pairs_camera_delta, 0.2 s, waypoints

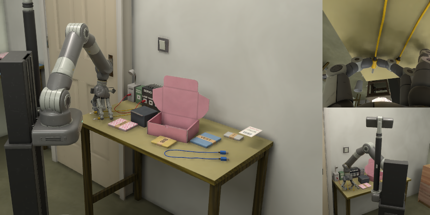R -384 32 2553, -17 96 23, 57 28 -77, 9, tips 0 -21 157, 30 116 164, 0 11 159, -30 115 165. Camera 987, 2 -93 -37

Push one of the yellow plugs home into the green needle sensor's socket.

position x=+4 y=-32 z=-13 rotation rx=-0.2 ry=-13.0 rz=-5.1 grip=-9 thumb thumb_x=+0 thumb_y=+3 thumb_z=-1 index index_x=+0 index_y=-5 index_z=+3 middle middle_x=+0 middle_y=-4 middle_z=-2 ring ring_x=+0 ring_y=-5 ring_z=+3
